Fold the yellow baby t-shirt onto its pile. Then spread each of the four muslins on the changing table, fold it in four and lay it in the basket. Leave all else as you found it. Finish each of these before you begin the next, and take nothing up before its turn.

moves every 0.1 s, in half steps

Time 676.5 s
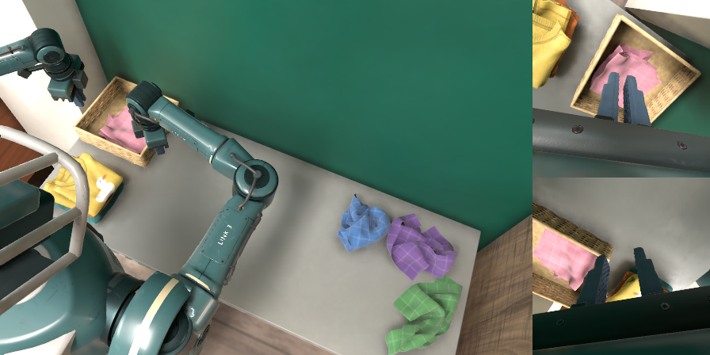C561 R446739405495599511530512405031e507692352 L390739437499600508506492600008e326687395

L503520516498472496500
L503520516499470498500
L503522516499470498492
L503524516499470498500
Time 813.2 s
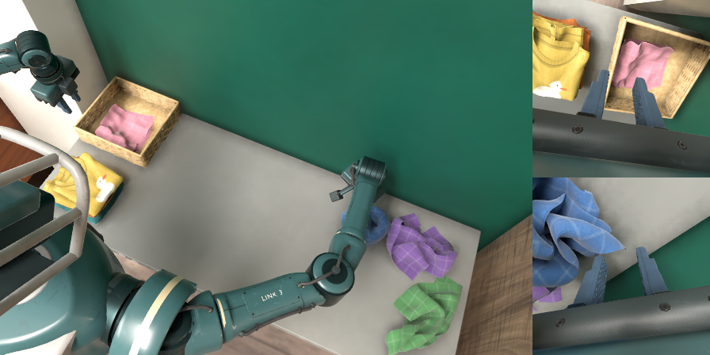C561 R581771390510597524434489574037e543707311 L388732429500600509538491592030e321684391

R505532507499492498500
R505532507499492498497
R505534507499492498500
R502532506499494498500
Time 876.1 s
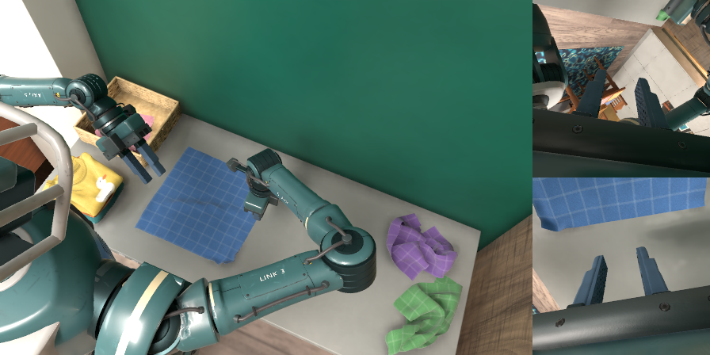C561 R512754368500600500538500592037e545669308 L455707364560555442570429505036e349693402

L535434470488514446500e491472504
L537434484491504447500e493472503
L540434503494492446500e490470502
L541440524499482451500e487474501
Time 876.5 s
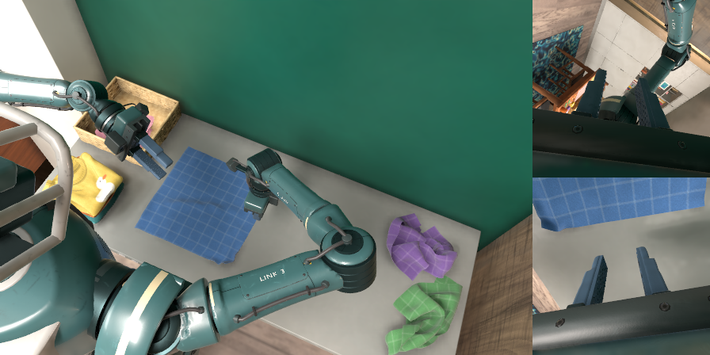C561 R512754368500600500538500592037e545669308 L463693362576525441538408509036e348686403

L542448547501470456500e489474500
L547454569500458463500e494476501
L548460593491448473500e496476502
L543470612483442485500
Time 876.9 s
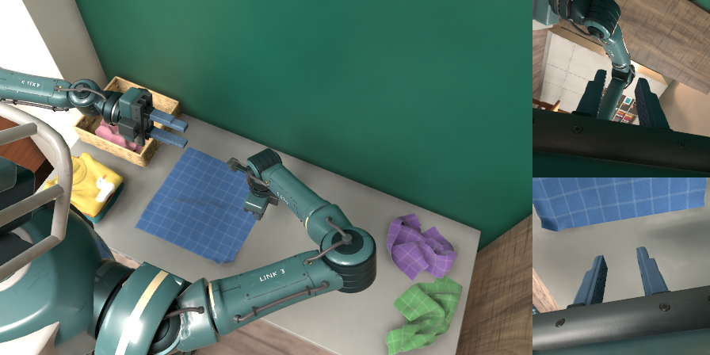C561 R512754368500600500538500592037e545669308 L473684379595504469510403520036e347680403

L535490624482438499500
L521510626482436508500e505488502
L505534624484438518500e507492501
L489560618485440530500e505490502
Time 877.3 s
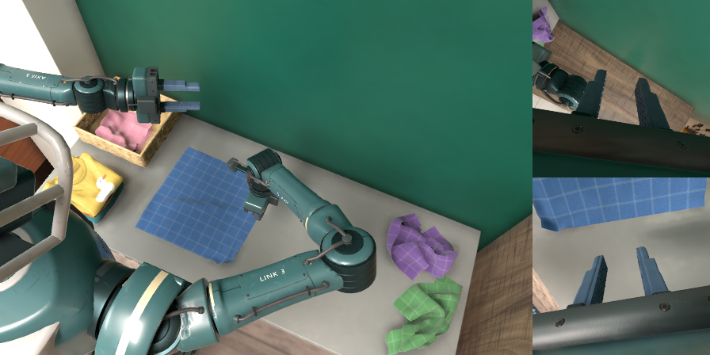C561 R512754368500600500538500592037e545669308 L476688406598512514506407535036e348678403

L475574604486444539500e508486503
L461588586485450546500e508490503
L452590566481458547500e512492503
L451588543473462548500e518494506
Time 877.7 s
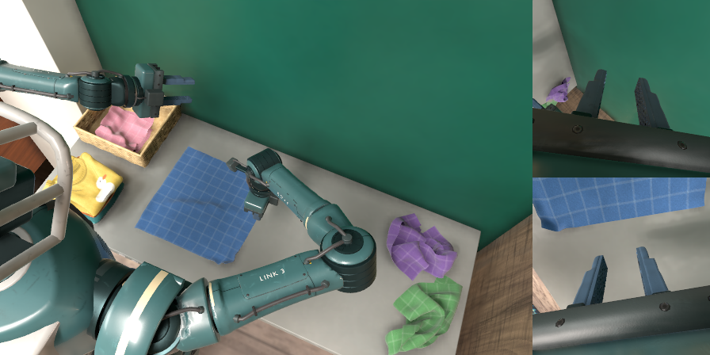C561 R512754368500600500538500592037e545668308 L467707423578546542521417552036e349676404

Re500500500 L456578519467464545500e528494505
L458570498463468542500e531498506
L458562483463474540500e531500506
L457554470463480540500e528500505
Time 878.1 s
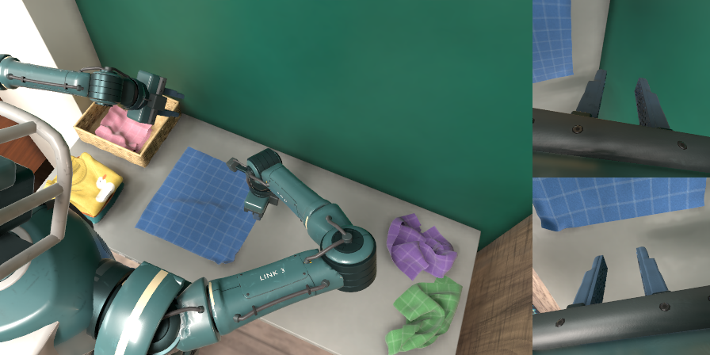C561 R512754368500600500538500592037e545668308 L458721422550578539529443577036e355675405

L458544462464484539500e528500505
L459534454468488537500e526500504
L460526452469492535500
L462518451472494531500
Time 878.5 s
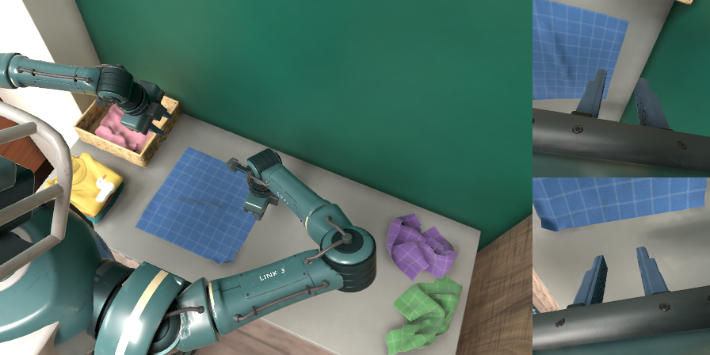C561 R512754368500600500538500592037e545668308 L448728412524595521534472590036e361675405

L466510456475498528500
L470506461479500526500
L474502465482500523500
L479500470485500517500e509508501
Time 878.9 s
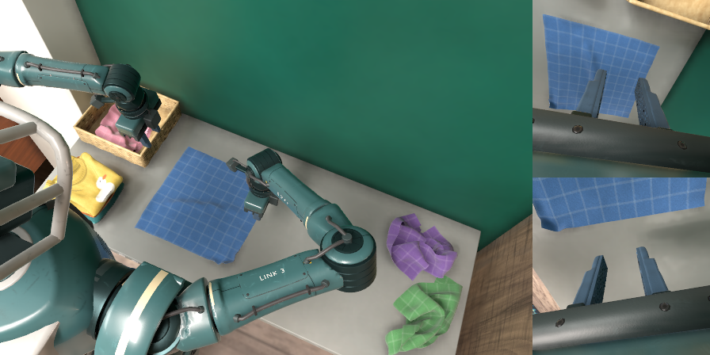C561 R512754368500600500538500592037e545668308 L442729403506600506537492593036e364674406

L482498477488502514500
L487500484491502510500
L494498492
L498500496498500501500
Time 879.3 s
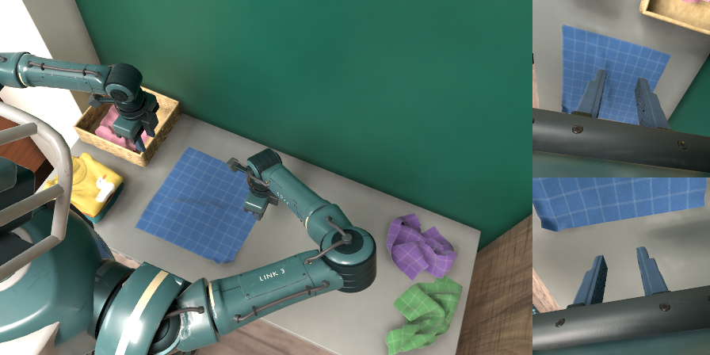C561 R512754368500600500538500592037e545668308 L440729400500600501538499593036e366675406

L499500498498500501500
hold
hold
R500504500 L500504500
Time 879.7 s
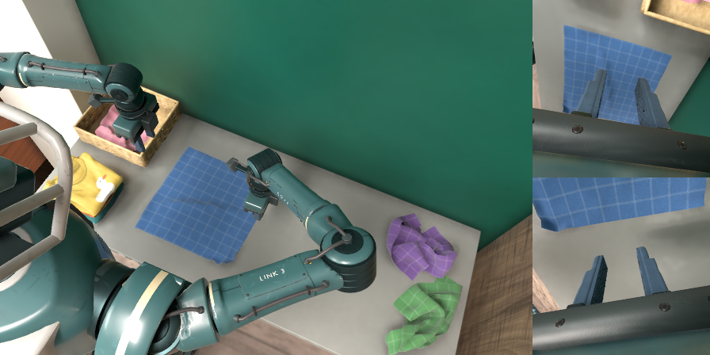C561 R512754368500600500538500592037e545669308 L440729400500600500538500593036e366675406

R500516500e500518500 L500516500e500514500
R500532500e500536500 L500532500e500532500
R500544500e500544500 L501544502e500544500
R500550500e499546503 L501552502e500548500
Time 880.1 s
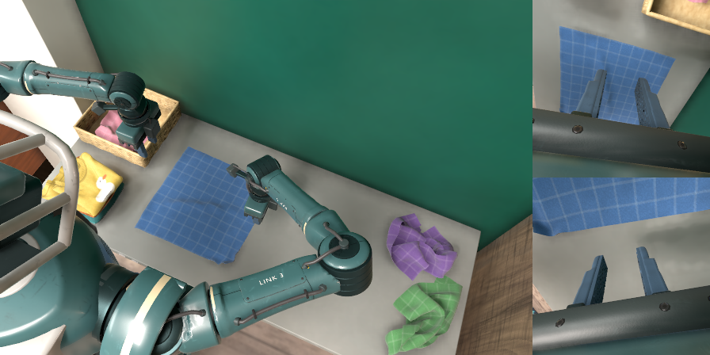C561 R512762368500600500538500592037e545675308 L440737400500600500538500593036e366681406

R500550500e499546503 L500550500e500546500
R500544500e500544500 L500542500e500544500
R500532500e501538497 L500532500e500538500
R500516500e499522498 L500516500e501522502
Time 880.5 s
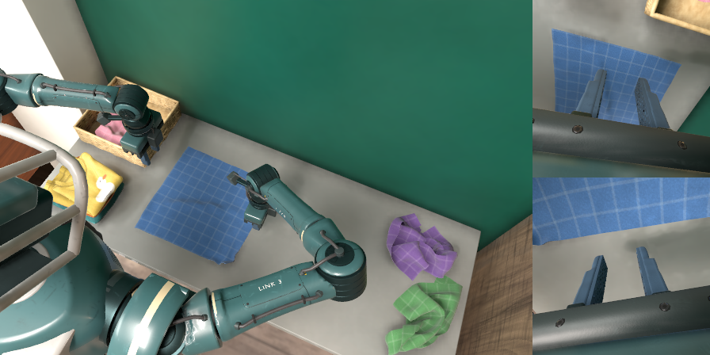C561 R512770368500600500538500592037e545684308 L440745400500600500538500593036e366691406

Re501510497
hold
hold
hold
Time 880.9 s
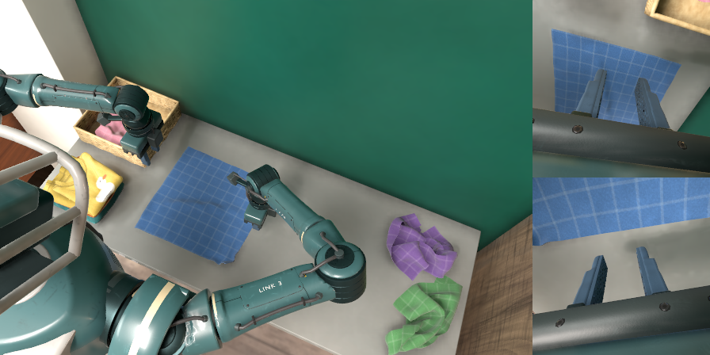C561 R512770368500600500538500592037e545686308 L440745400500600500538500593036e366691406

R493504503 L504530498
R487508505 L509558496
R486512508 L512570497
R488512507 L510570498
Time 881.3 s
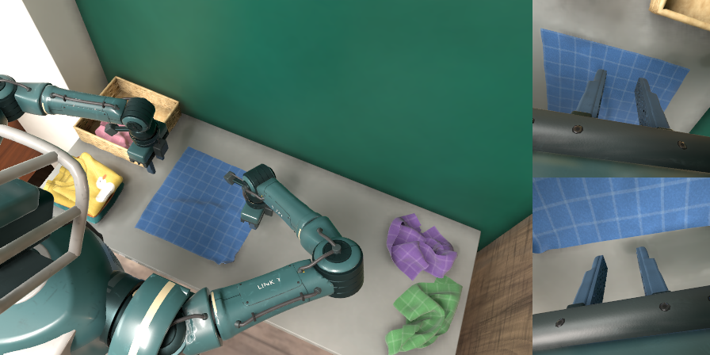C561 R510772370500600500538500592037e544686310 L442757400500600500538500593036e367696406

R485510506 L511568495
R486508508 L511568495
R486510508 L509568496
R488510507 L509564496
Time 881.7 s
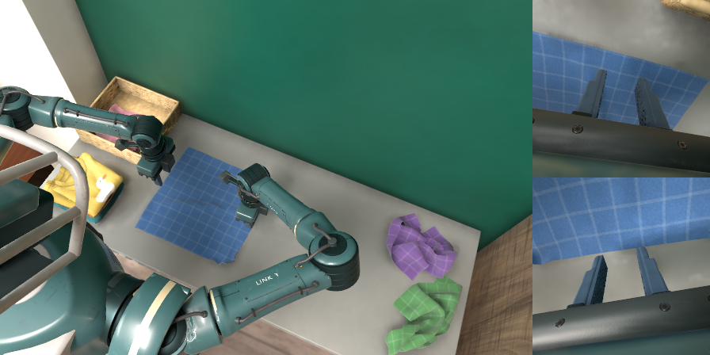C561 R507774371500600500538500592037e543687313 L444772399500600500538500592036e370705404

R493506503 L507538497
L502512499
hold
L500500500
R500502500 L500502500
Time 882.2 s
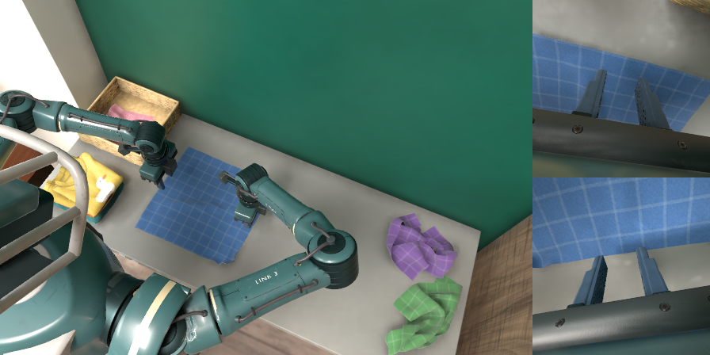C561 R506775372500600500538500592037e543688314 L444775399500600500538500592036e371707404

R501512502 L498512501
R499522503 L496524502
R496528502 L494530502
R496528502 L494530502
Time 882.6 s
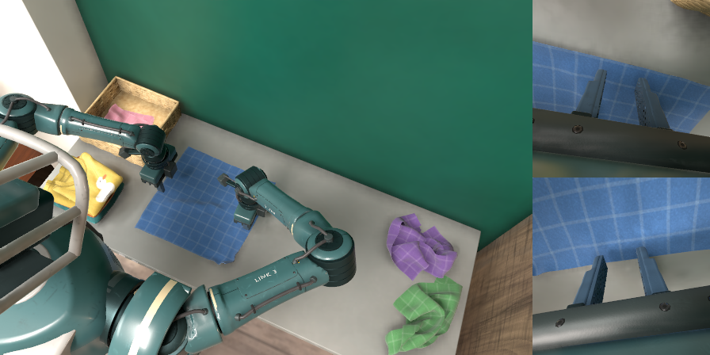C561 R506779372500600500538500592037e542690316 L444780399500600500538500592036e371709403

R499526503 L494530502
R498526501 L496528502
R498516501 L496516502e498502501
Re496496506 Le501496502
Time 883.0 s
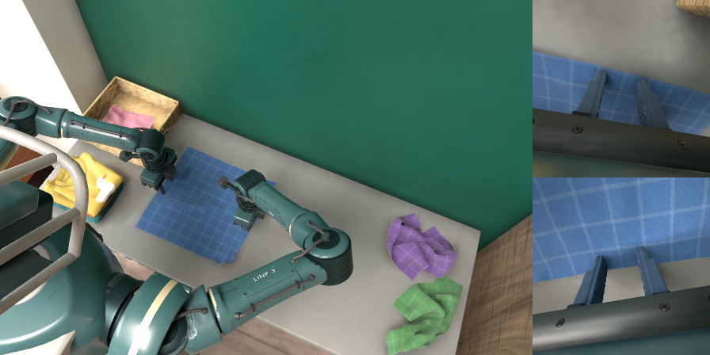C561 R506783372500600500538500592037e541692317 L443784399500600500538500592036e371711403

R499506498500498500497 L500506500
hold
R499506498498500501490
hold
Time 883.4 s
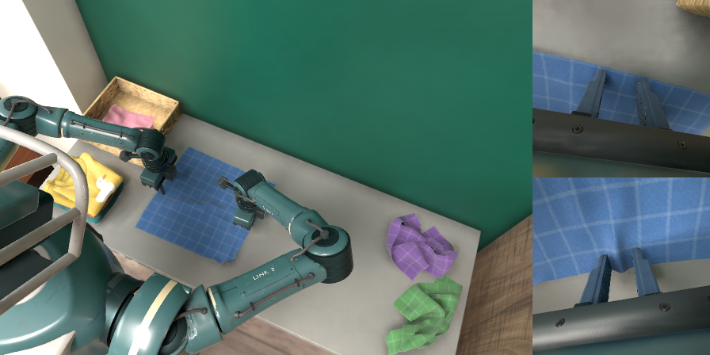C561 R505783373500600500538500593027e541691318 L443784399500600500538500593036e371711403

R502506499500500500509
hold
hold
hold
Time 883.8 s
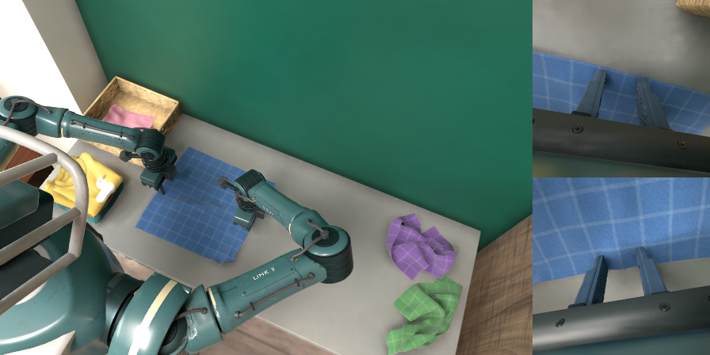C561 R505783373500600501538499593036e541691318 L443784399500600500538500593036e371711403

R499506498498500501492 L498506501500500500490
L498506501500500500490
L500506500500500500490
hold
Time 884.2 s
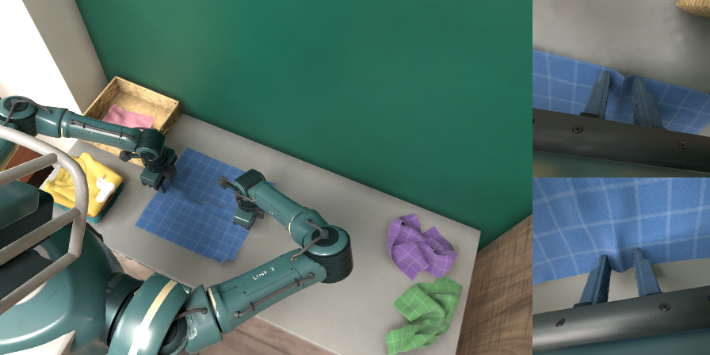C561 R505783373500600500538500593028e541691318 L443784399500600500538500593026e371711403

R501508497500500500493 L500506500500500500495
hold
hold
L500508500
hold
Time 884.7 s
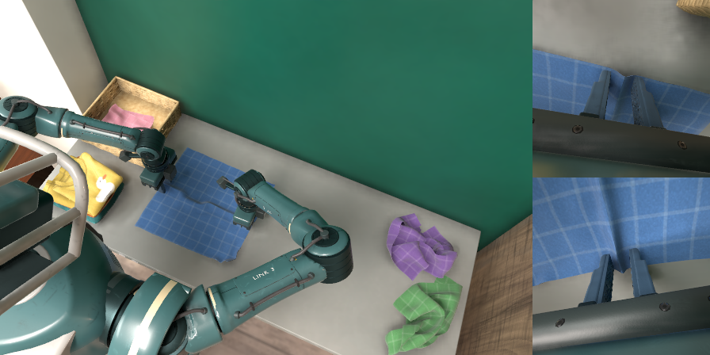C561 R505783373500600501538499593021e541691318 L443784399500600500538500593026e371711403

hold
hold
hold
R501508497498500501495 L500508500500500500494
hold
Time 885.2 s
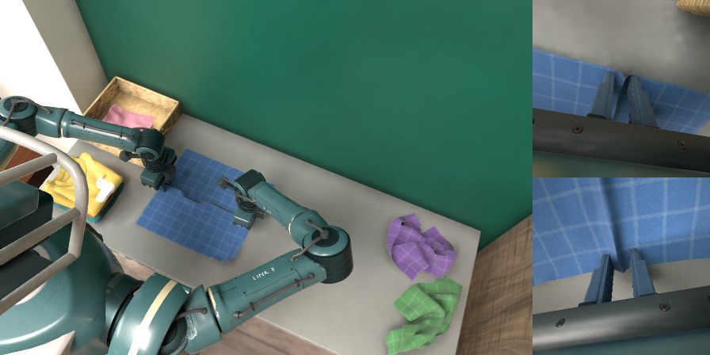C561 R505783373500600501538500593017e541691318 L443784399500600500538500593016e371711403

hold
hold
R499508498499500498494 L500508500500500500494
hold
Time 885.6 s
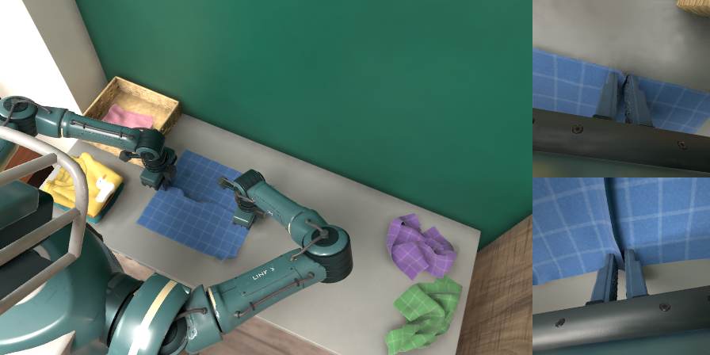C561 R505783373501600501538499593011e541691318 L443784399500600500538500593010e371711403

R499508498498500501497 L500508500500500500497
hold
R502508499498500501497 L500508500500500500497
hold
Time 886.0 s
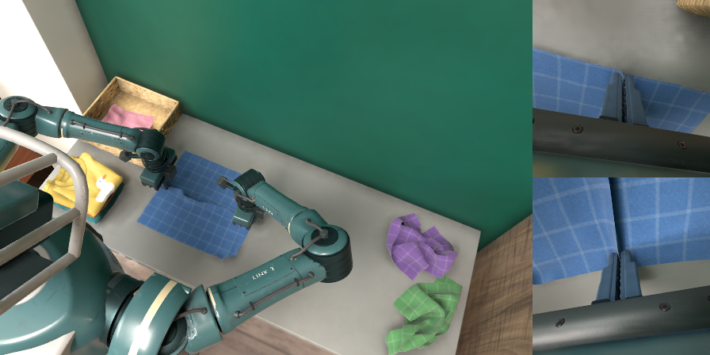C561 R505783373500600500538500593003e541691318 L443784399500600500538500593002e371711403

R502508499500500500500
hold
hold
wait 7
R503488501 L499488498
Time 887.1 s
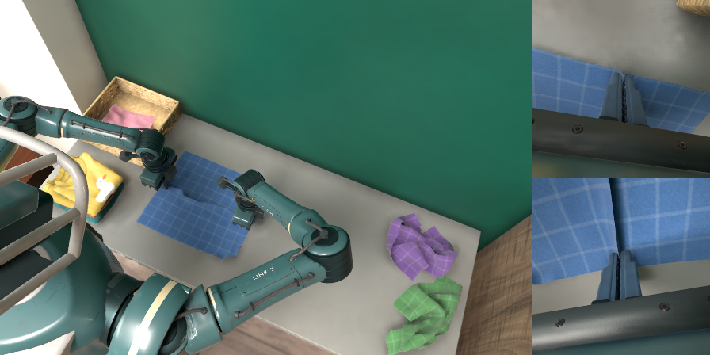C561 R505783372500600500538500593003e541691318 L443784399500600500538500593002e371711403

R501466502 L499468498
R499452503 L500452500
R500450504 L498448501
R501452506 L499450503
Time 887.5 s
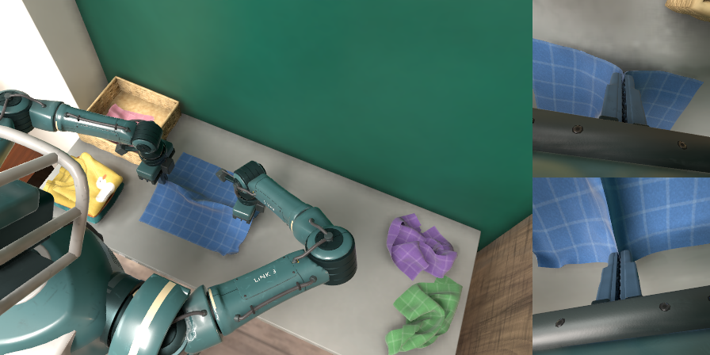C561 R505773373500600500538500593003e542687316 L443774399500600500538500593002e369707404

R501452506 L499452503
R501448506 L499450503
R501448508502500499500 L499448507502500499500e500468504
R503446512504500498500 L500446511504500498500
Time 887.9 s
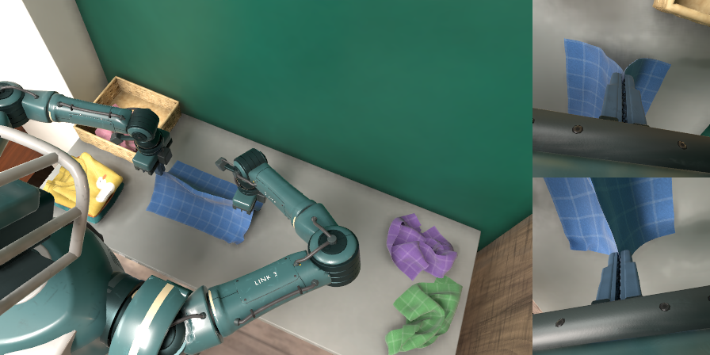C561 R505761375501600501538499593003e542683314 L443763400501600501538499593002e368701405

R503446516506500498500e497472497 L502444514506500498500
R502448519507500497500 L502446519507500497500
R502452521507500497500 L503452523508500499500
R504462524507500497500 L506462525508500499500
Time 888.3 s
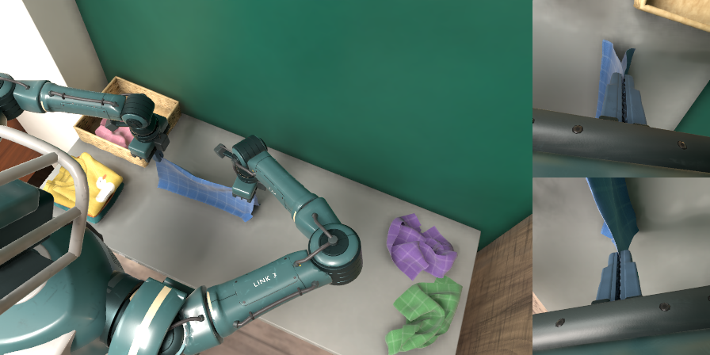C561 R506750379503600507538493592003e542677313 L443752405502600506538493592002e367695406

R506470530509500496500 L508470529509500496500
R509478537509500496500 L509478535511500495500
R513484547511500495500 L513484547511500495500
R519490561513500495500 L521488560513500495500
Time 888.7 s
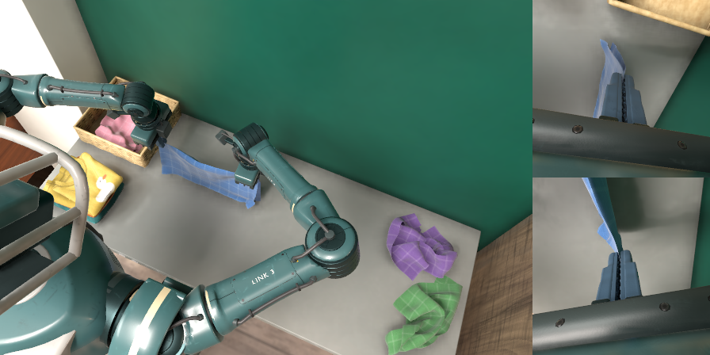C561 R508746388506599514537485592003e540676315 L446747414506599514537485592002e368692406

R524492572515500494500 L526492572515500494500
R529494583517500493500e482500534 L528494582517500493500
R529496583517500493500e479500537 L529494583517500493500
R520498552511500495500 L519496555511500495500
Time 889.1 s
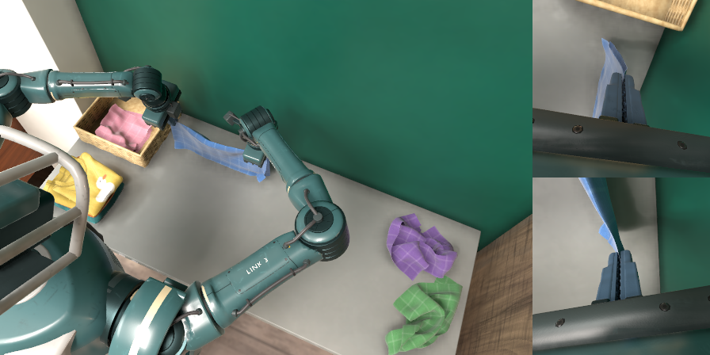C561 R514744405510596524536474589003e536676323 L452746430510596525536474589002e372692405

R508500518
hold
L499502498
hold
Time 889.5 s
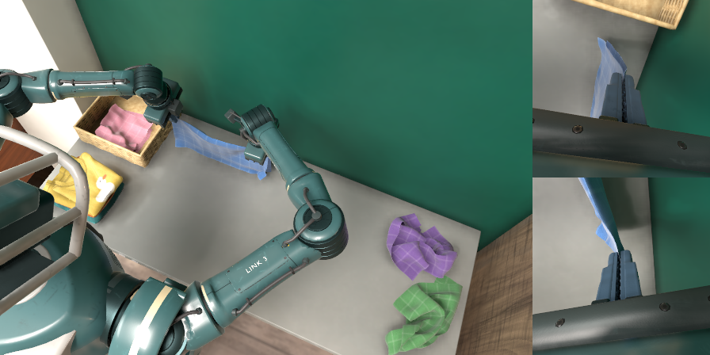C561 R514744406511596526536472589003e536676324 L452746431510596526536472589002e373692405

hold
hold
hold
hold
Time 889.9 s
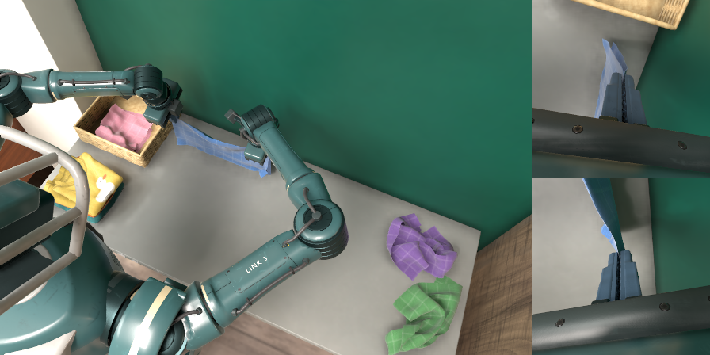C561 R514744406511596525536472589003e536676324 L452746431510596526536472589002e373692405

hold
hold
hold
hold
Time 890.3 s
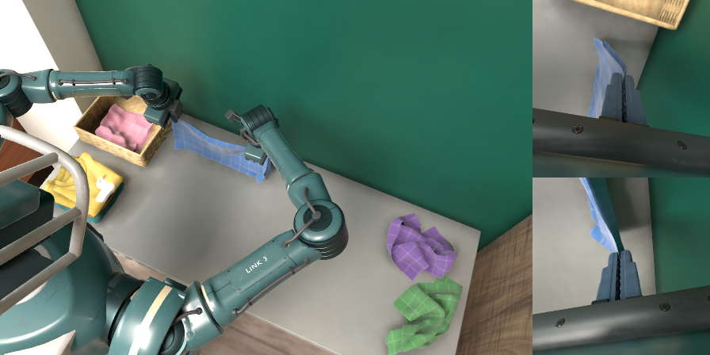C561 R514744406511596525536472589003e536676324 L452746431510596526536472589002e373692405

hold
hold
hold
hold
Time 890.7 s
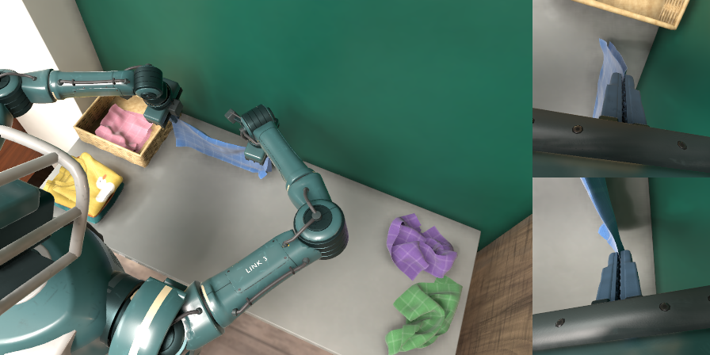C561 R514744406511596525536472589003e536676324 L452746431510596526536472589002e373692405

hold
hold
hold
hold
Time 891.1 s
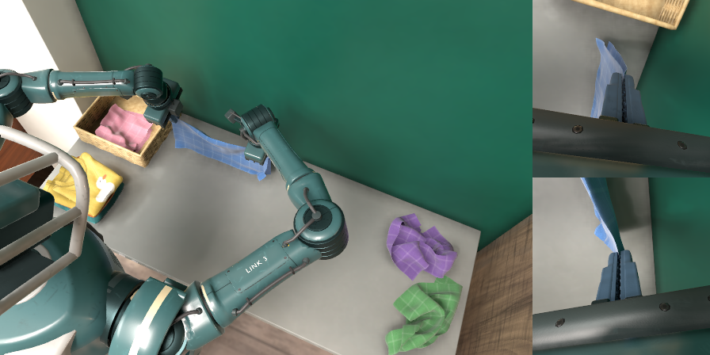C561 R514744406511596525536472589003e536676324 L452746431510596526536472589002e373692405

hold
hold
hold
hold
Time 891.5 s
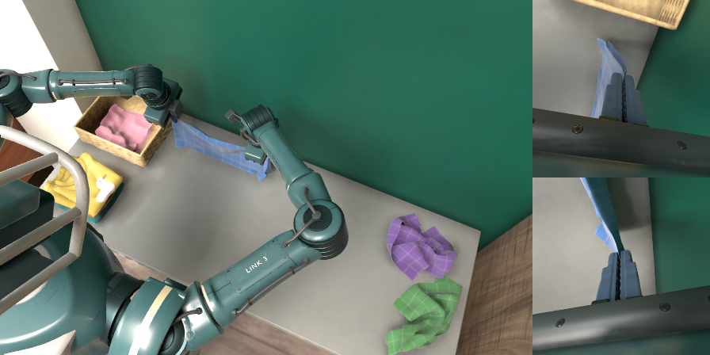C561 R514744406511596525536472589003e536676324 L452746431510596526536472589002e373692405

hold
hold
hold
hold
hold
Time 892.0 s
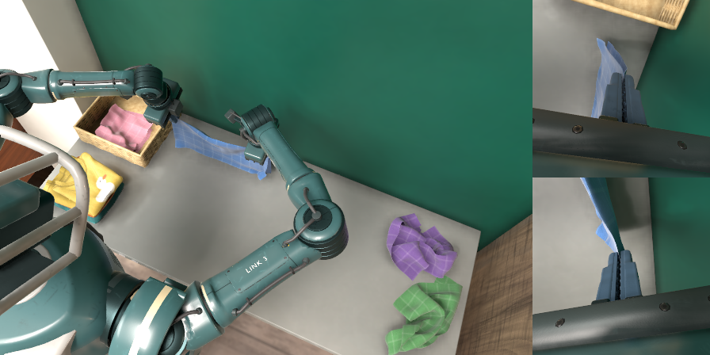C561 R514744406511596525536472589003e536676324 L452746431510596526536472589002e373692405

R496516486502500499500 L495516489502500499500
R492530475506500498500 L490530476506500498500e482506503
R489534468 L485534469
R487526464504500498500 L483526466504500498500
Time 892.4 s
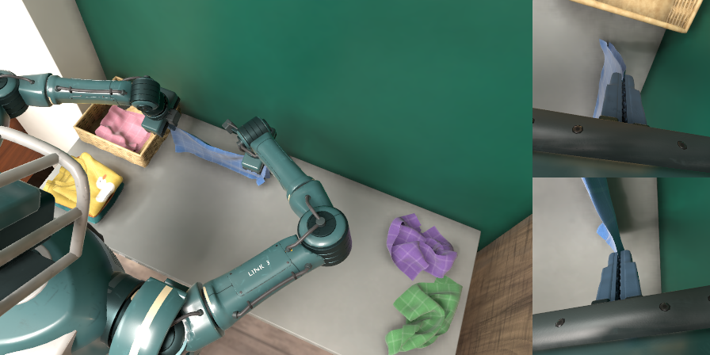C561 R513749401512595528536470588003e538678321 L450751427511595528536470588002e370693406

R485520459 L482522462
R481516456 L481518456
R480514454 L480514452
R480514452e511494476 L480514452
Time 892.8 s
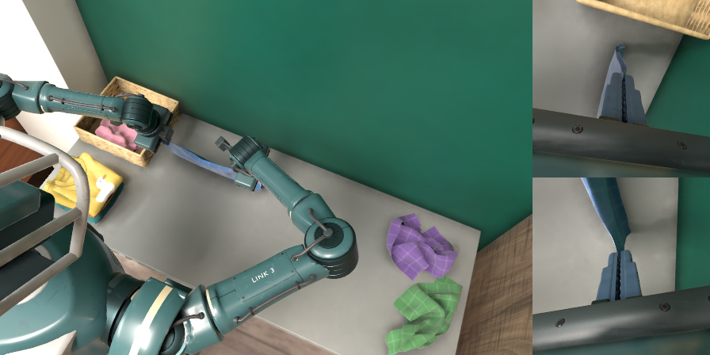C561 R509753392512595529536469588003e541679316 L446755417512595529536469588002e365696406

R481514450 L480516452
R478518448 L479518450
R480522448502500499500 L478522448502500499500
R479522450 L478524448504500498500
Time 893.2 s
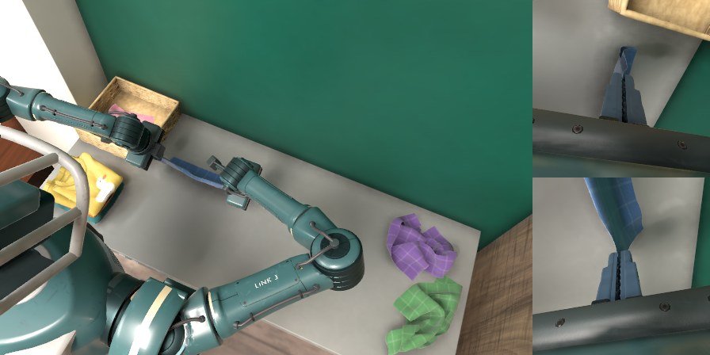C561 R505757381513595530536468588003e543680311 L441759407512595530536468588002e362698405

R479524450503500501500 L480524452
R480526452504500498500 L480526454502500499500
R481526456504500498500 L483528455504500498500
R482528458504500498500 L485528459504500498500e502512499
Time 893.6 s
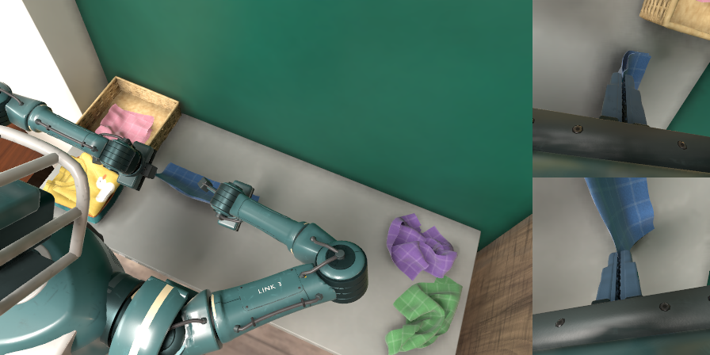C561 R500763370513594532536465587003e545683307 L437764396513594532535465587002e361702405

R484530461 L484530461502500499500
R486532462502500499500 L484532463504500498500
R485532465502500499500 L485534465
R486534467502500499500e505536491 L486534467
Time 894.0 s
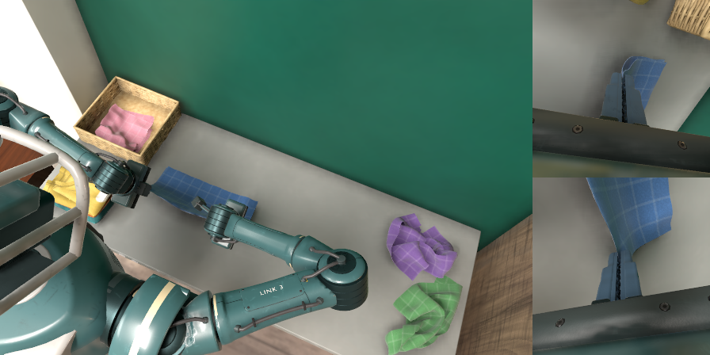C561 R497770362514593534535463586003e546688305 L434771388514593534535463586002e362706404

R488536471 L488534471
R488534472 L490536472
R489534474 L492536475
R491534478 L491534480
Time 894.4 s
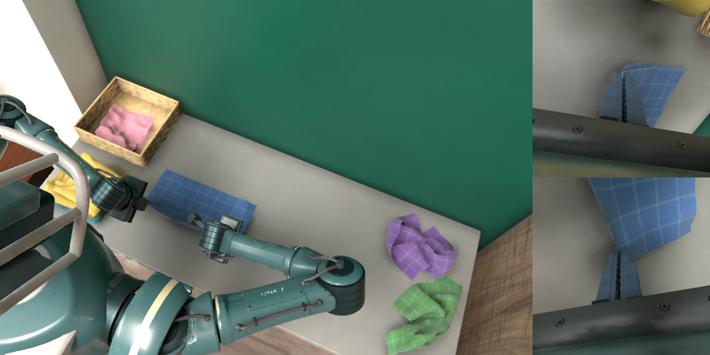C561 R495777356515593534535463586003e546695304 L431779382514593534535463586002e363712403

R495520487 L495520487
R498506496 L498506496
hold
hold
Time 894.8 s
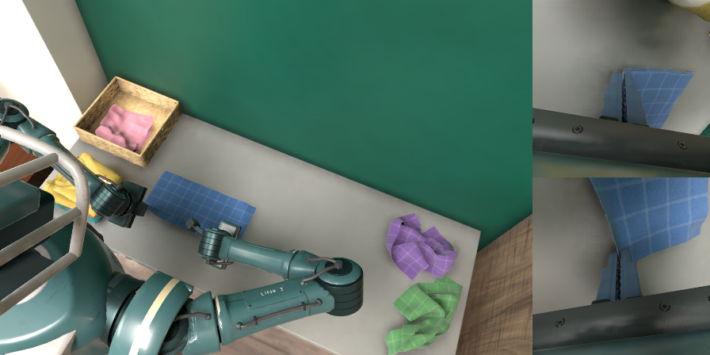C561 R494780355515593534535463586003e546697304 L431782380514593534535463586002e363714403

R500500500500500500510 L500502500500500500510
R500502500498500501512 L500502500498500501512
R499502498496500502500 L499502498496500502500
R498500496494500502500 L498500496494500502500
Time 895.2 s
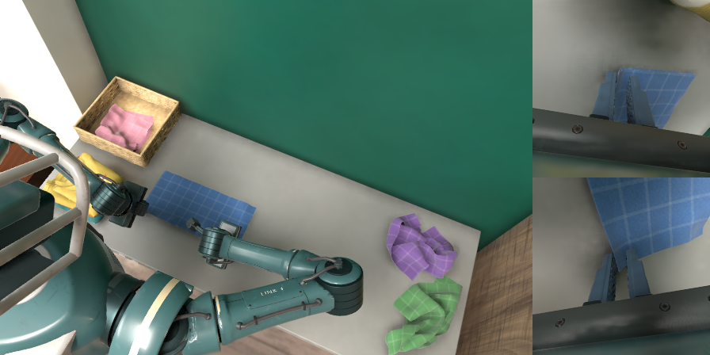C561 R494780354514594532536465587015e546697305 L431782380513594532535465587014e363714403

R496500491493500503500 L496500491493500503500
R493500483493500503500 L493500483493500503500
R490500476491500504500 L490500476491500504500
R488500471489500505504 L488500471489500505504
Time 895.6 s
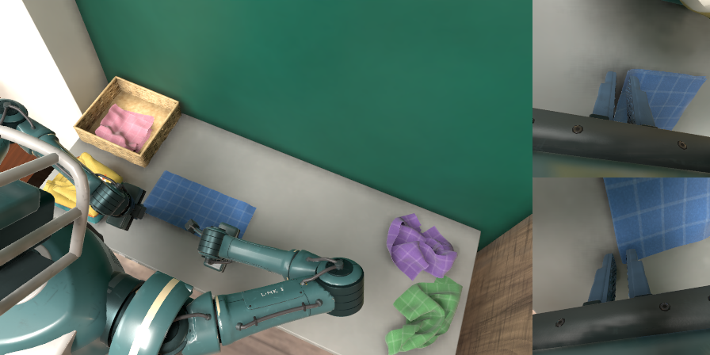C561 R492780350511596526536472589015e546696304 L429782376511596526536472589014e363714403

R490500476487500505500 L489500474487500505500
R494496481487500505508 L492498482487500505505
R498484490485500506500 L496484491485500506500
R499468498483500507507 L499466498483500507507e495468509
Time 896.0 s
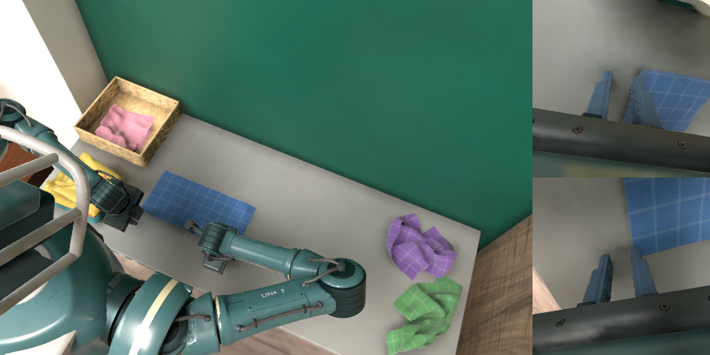C561 R491778347507599516537483591027e547695303 L428779373506599516537483591027e362713403

R502446504483500507500 L501446502483500507500e494456511
R502436504483500507500 L501434502483500507500e492464508
R501456502489500505500 L500454500489500505500e493476505
R500484500
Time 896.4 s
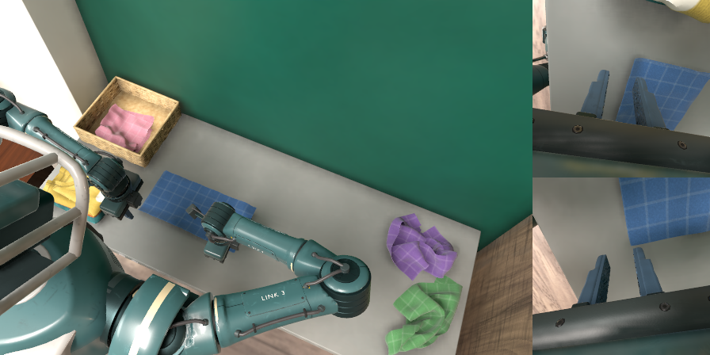C561 R491767347502600507538493592030e547687302 L428769373503600506538493592030e361706404

hold
hold
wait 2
R504496514498512501503 L508496499499488498503
R507492527499524503504 L518494497498476496505
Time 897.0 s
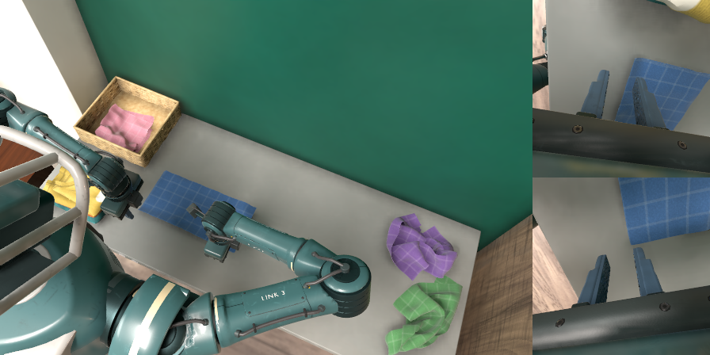C561 R491767348502600506541494591033e547687303 L428769373503600506534493594030e361706404

R507490532500530504500 L523494497498470494500
R506490530498530505500 L522494495498470494500
R504490531498530505500 L524494494498472494500
R503492532499530503503 L524496494496472495505
